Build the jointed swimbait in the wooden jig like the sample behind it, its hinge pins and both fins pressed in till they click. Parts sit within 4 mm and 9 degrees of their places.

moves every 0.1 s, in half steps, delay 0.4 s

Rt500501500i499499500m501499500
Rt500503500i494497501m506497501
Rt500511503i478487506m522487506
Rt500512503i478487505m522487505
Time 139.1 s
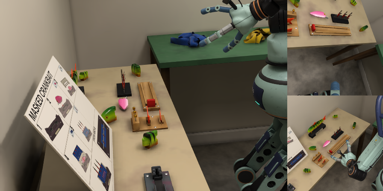C522 R550572542426550544546490588142t500418647i571541647m429541647e608482578

Rt500512502i478487503m522487503
Rt500509501i478487501m522487501
Rt500508500i478487498m522487498
Rt500509500i478488497m521488497
Rt500510499i484491496m516491496
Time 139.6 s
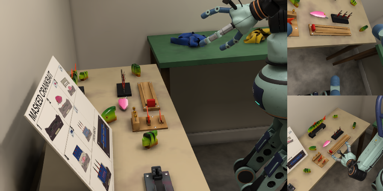C522 R550572542425550544546490588110t500429649i551529652m449529652e608482578

Rt500512498i490494496m510494496
Rt500511497m506497497
hold
hold
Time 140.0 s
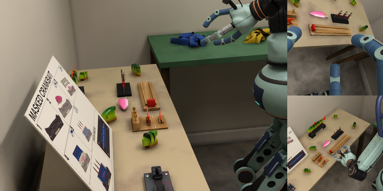C522 R550572542425550544546490588063t500441650i526515650m474515650e608482578

hold
R497502500497502500500
hold
R497500500
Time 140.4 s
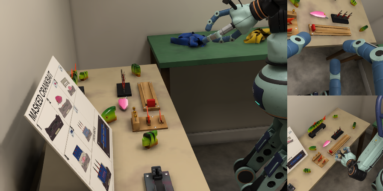C522 R550572542425550544546490588043t500454647i519510647m482511647e608482578

hold
hold
hold
R483490520487516499500
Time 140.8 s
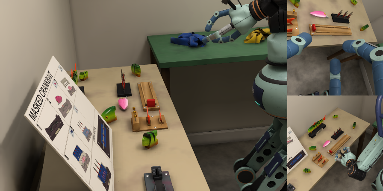C522 R549572542426550544547491588043t500454647i519510647m482511647e608482577

R465480539473534496500
R448480544459550496500
R435488540452562498500
R432502526452568500500
R435514512453570502500
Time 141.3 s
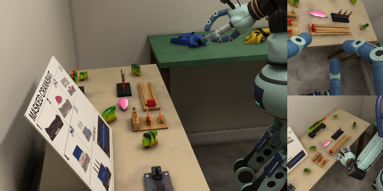C522 R547571545430554547554496584043t500454647i519510647m482511647e607481582

R438520503456570505500
R442522502458572506500
R448522499460574506500
R449522498463576506500
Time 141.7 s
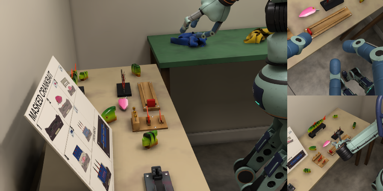C522 R534571552455572552586519547043t500454647i519510647m482511647e602482583

R449522498465576507500
R452524498468578507500
R456522496469578506500
R456522496470580507500
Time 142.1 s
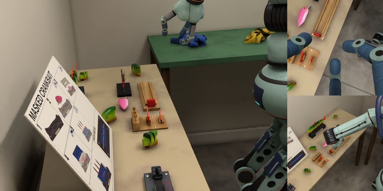C522 R521576552483588544593529479043t500454647i519510647m482511647e591487579

R458522498472580506500
R460524498473580505500
R460524498476580504500
R460524495477580503500
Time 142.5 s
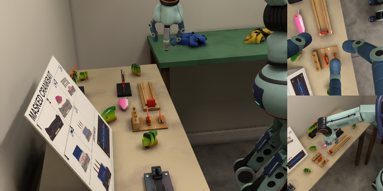C522 R512581551498596529567523429043t500454647i519510647m482511647e581492578

R460524495476580502500
R462524496476582502500
R462524496477582500500
R460526495477580500500
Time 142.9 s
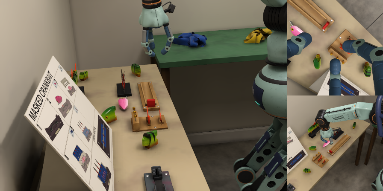C522 R504586550506599508512508401043t500454647i519510647m482511647e574496580

R459526493476582499500
R462526493476582496500
R460528495476582496500
R459528493476582496500
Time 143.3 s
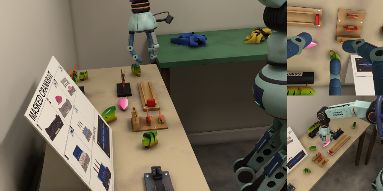C522 R494593548503599485445489417043t500454647i519510647m482511647e569499583

R457528492476580496500
R456532491474580495500
R453534491473580493500
R449534489472578495500
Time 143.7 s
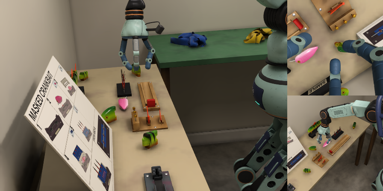C522 R484599546491595469407481468043t500454647i519510647m482511647e566501586

R445538488472576495500
R442540488472572495500
R450534488480550497500
R462526490489526500500
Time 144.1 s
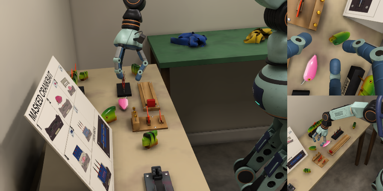C522 R475605544476589461404484523043t500454647i519510647m482511647e562504586

R480514495
hold
R501500499500500500500
hold
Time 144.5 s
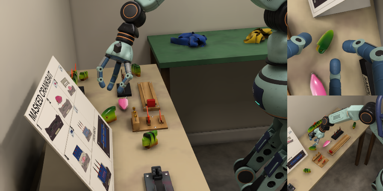C522 R463612542462583460423495564043t500454647i519510647m482511647e557511584

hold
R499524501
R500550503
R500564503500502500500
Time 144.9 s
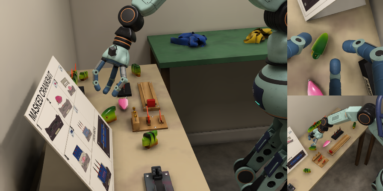C522 R462613542460583460425496566043t500454647i519510647m482511647e556511584

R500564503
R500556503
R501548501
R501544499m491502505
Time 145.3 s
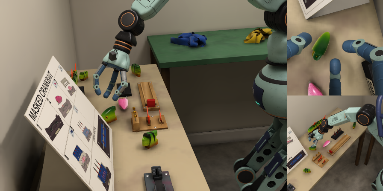C522 R462622542461583460425496566043t500454647i519510647m482511647e553516583

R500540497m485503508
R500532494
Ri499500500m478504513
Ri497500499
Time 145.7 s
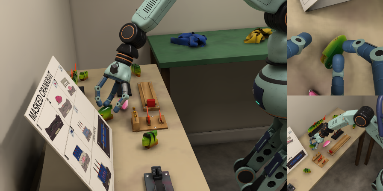C522 R462630543459583461426495567034t500454647i519510647m502507636e550520583

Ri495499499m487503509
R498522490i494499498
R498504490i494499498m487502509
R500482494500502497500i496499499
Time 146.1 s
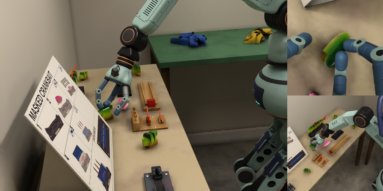C522 R462631544459582461426495567036t500454647i520511647m507506632e550520583

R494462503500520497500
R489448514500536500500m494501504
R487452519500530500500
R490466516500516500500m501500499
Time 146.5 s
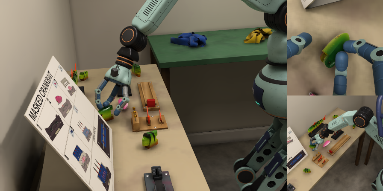C522 R462630543459583461426495567033t500454647i517511646m503507635e550519583

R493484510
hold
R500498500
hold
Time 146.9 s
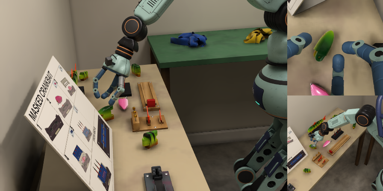C522 R459620546453583470441496580034t500454647i517511646m496508640e555513583

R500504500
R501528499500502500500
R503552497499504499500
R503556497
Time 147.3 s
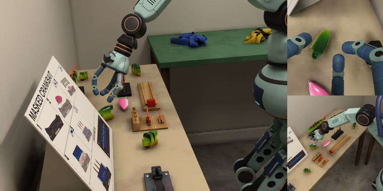C522 R459619547453583470441495581034t500454647i517511646m497508639e555513583

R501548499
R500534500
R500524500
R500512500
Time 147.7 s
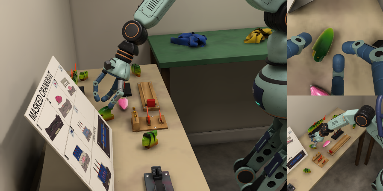C522 R459629546453583470442496582034t500454647i517511646m497508639e552517582

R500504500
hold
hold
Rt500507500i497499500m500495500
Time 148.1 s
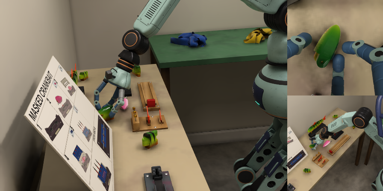C522 R459634546453583470442496582034t500454647i517511646m497508639e550521581

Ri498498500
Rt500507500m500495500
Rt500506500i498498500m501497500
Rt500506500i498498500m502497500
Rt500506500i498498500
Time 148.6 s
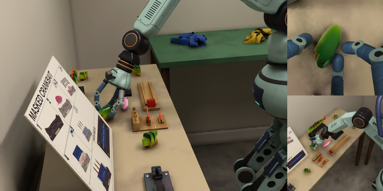C522 R459634546453583471442496582027t500459647i515510646m497504639e550521581

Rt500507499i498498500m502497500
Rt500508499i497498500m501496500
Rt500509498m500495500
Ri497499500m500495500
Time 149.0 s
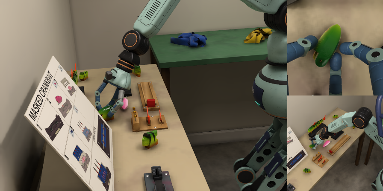C522 R459634546453583470442496582021t500464647i513508646m498503640e550521581

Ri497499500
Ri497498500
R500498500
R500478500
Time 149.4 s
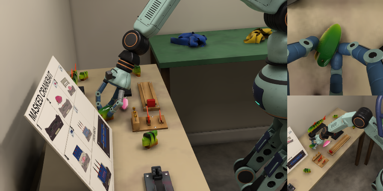C522 R459634547453583470442496582018t500465647i511506647m498504641e550521581

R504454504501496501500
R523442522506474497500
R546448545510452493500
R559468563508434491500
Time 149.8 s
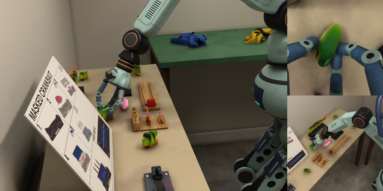C522 R459632547453583470442496582018t500465647i510506648m497504642e550519581

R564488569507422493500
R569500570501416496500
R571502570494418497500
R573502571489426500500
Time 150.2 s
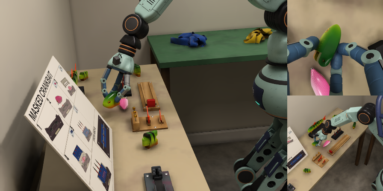C522 R470621557470587460415495553018t500465647i510506648m497504642e555511589

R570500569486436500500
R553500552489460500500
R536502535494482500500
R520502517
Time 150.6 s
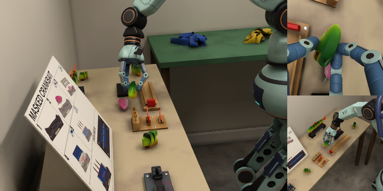C522 R485622570494585448400496504018t500465647i510506648m497504642e555511600

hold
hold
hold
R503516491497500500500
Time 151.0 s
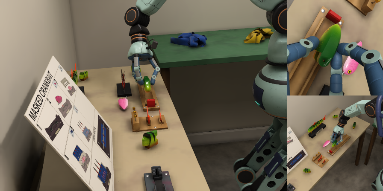C522 R493622578504582443401495486018t500465647i510506648m497504642e555511605

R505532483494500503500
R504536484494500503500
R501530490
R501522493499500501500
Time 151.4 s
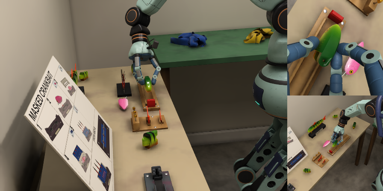C522 R494623577504582443401495486018t500465647i510506648m497504642e555512605

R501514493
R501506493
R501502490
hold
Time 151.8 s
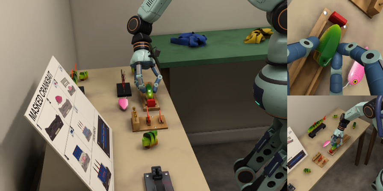C522 R494630574503580441401493486018t500465647i510506648m497504642e552515605

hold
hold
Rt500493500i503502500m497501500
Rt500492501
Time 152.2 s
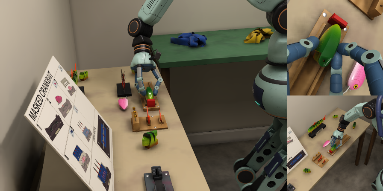C522 R494630572503580441401493486018t500465647i510506648m497504642e552515604

Rt500491501
Rt500492500i503502500m497502500
Rt500495499m496502501
Rt500497499i503501500m495502502
Ri503501500m494502503
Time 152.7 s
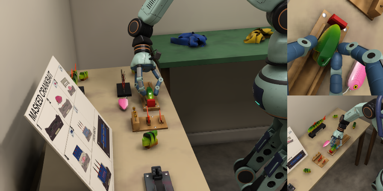C522 R494630572503580441401493486025t500459648i512507648m495504642e552515604

Ri503501500m494502503
Ri502502499m494502502
Ri502502500m495502502
Ri501501499m495502501
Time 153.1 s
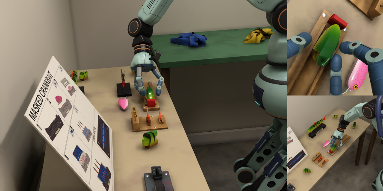C522 R494630573503580441401493486035t500453647i515509648m490507644e552515604

Rm497502501
R500496500
R500478500
R500458503501498501500
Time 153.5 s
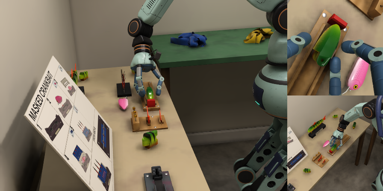C522 R494630573503580441401493486041t500453647i518510647m484509646e552515604

R507450524509486503500
R515454548516470504500
R523468568526448505500
R528480578534430508500
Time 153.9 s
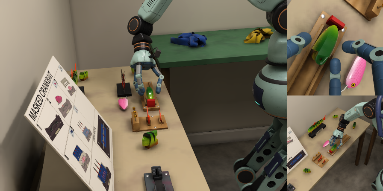C522 R495624573503581442402492484043t500453647i518510646m483510647e554513604

R526486576535422507500
R525490569534420505500
R522492563531418503500
R522492561530416498500
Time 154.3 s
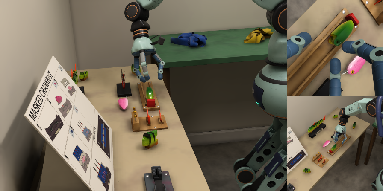C522 R499618587516590460414493450043t500453647i518510646m483510647e558508604

R523492556528418497500
R523492556525416494500
R522494555525416491500
R522496555524416487500
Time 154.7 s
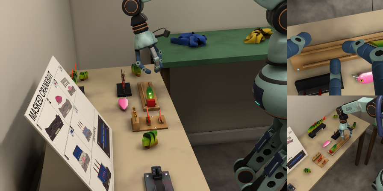C522 R505616604528596500465510407043t500453647i518510646m482510647e559506601

R522494552522416486500
R523494554522416483500
R523494556522416480500
R525494558521418479500
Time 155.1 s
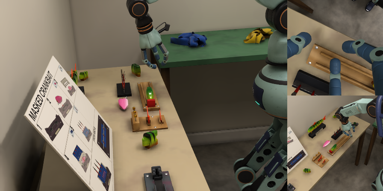C522 R510614617525591533526526407043t500453647i518510646m482510647e563503598

R525494558521420476500
R526494562521418473500
R528492566521420473500
R530490572521422473500
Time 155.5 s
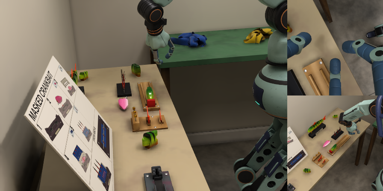C522 R514613628512583555573531438043t500453647i518510646m482510647e568498597

R532490582522424471500
R532490582521432473500
R526492565515454481500
R517494545508478491500
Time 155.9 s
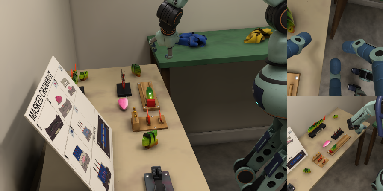C522 R520610646487572568599515504043t500453647i518510646m482510647e576493600

R507496524
hold
R499498501
R499500501500500500500
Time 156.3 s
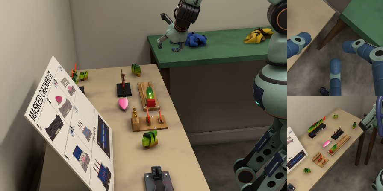C522 R525609658475568569594501533043t500453647i518510646m482510647e582489605

R500500500
B501500501
B508496506
B521489515
B536483524
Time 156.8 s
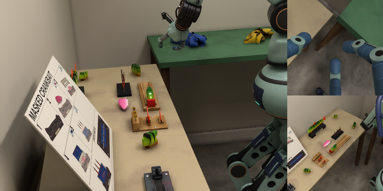C522 R525609659475568569594501533043t500453647i518510646m482510647e582489605

B545479530
B549478533
B545480530
B536483525
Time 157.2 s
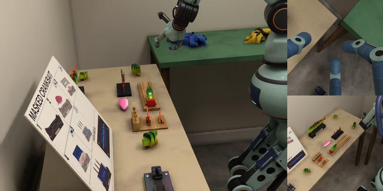C522 R512608659471568567592501538043t500453647i518510646m482510647e574489608

B522489515
hold
hold
hold
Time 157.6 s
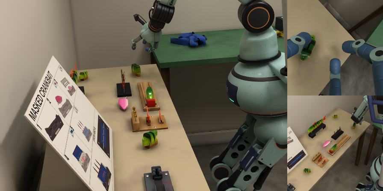C522 R490609659466568565589501545043t500453647i518510646m482510647e554489614

hold
hold
hold
hold
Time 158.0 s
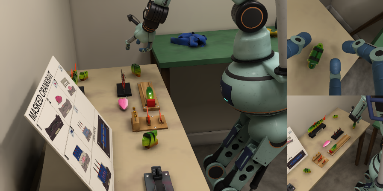C522 R489608659466568565589501546043t500453647i518510646m482510647e552489614

R501522501500500494500
R499546504500500489500
R496550504500500489500
R499540501
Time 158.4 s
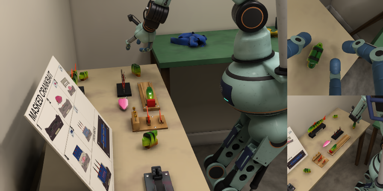C522 R489609659466568565589501546043t500453647i518510646m482510647e552489614

R501522501
hold
hold
R500500500
